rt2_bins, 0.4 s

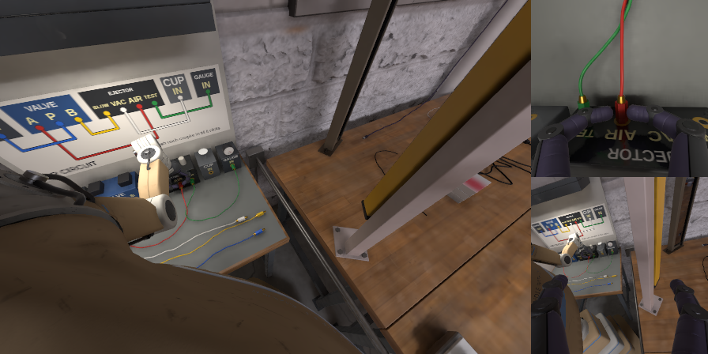R 241 -254 544, 45 78 -44, 76 -59 -27, 126, tips 0 -74 146, 0 74 147. L 321 571 45, 8 -6 -99, -80 60 -10, 15, tips 0 16 130, 0 -15 131. Base. Head 27 51. Camera 81 35 671, 56 29 -78, 45 -89 0

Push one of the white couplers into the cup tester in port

0 128 128 128 128 128 128 0 128 128 128 128 128 128 127 107 146 167 121 99 219 128 128 128 128 128 128 128 128 128 128 128
